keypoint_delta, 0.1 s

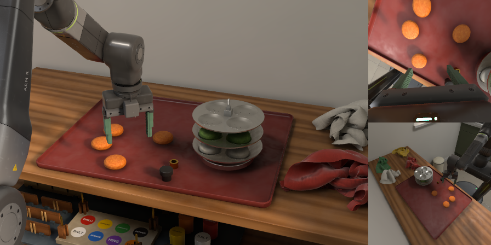R -140 606 1079, -3 100 9, 95 0 32, 88. Base. Camera 702, 0 47 88, 100 1 0

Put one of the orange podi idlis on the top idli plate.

R465526508511501470502501493 B500500500
